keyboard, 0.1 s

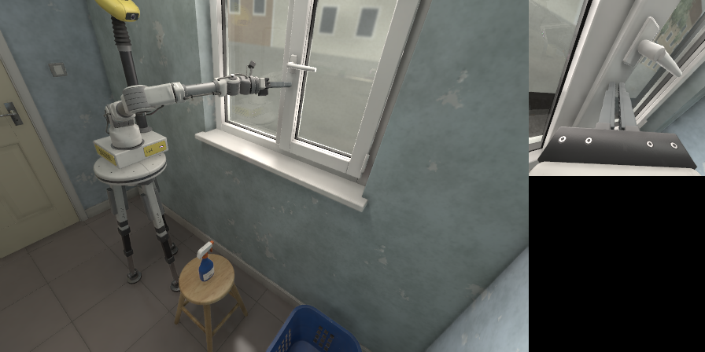R 115 227 1070, 95 0 32, 29 -42 -86, 5. Camera 1616, 3 55 84, 100 -6 0

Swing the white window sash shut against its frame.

> a6 r1 s10 z40
